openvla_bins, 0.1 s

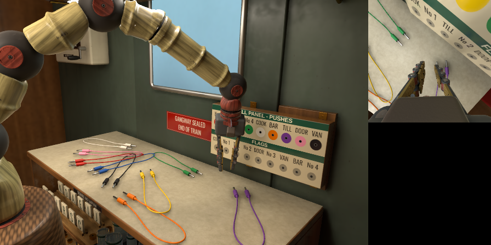R 146 139 976, 0 89 45, 100 3 -6, 27. Base. Camera 486, 1 -97 -25

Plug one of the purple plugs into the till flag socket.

129 130 129 128 128 128 53 128 128 128
